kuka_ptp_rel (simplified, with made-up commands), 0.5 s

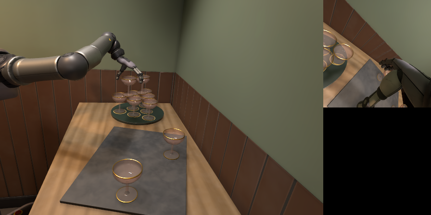R joints 126 73 71 106 -114 -101 85, 476 -372 264, 1 0 -100, 49 -87 0, 81, tips 13 -19 99, 18 98 99, 3 98 100, -10 98 97. Torso joints 825. Base. Camera -223 -1047 525, 77 52 -37, 59 -80 8

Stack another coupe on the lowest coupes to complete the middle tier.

PTP_REL {A1 5.92, A2 22.41, A3 3.70, A4 6.18, A5 -6.24, A6 -1.67, A7 -21.41}
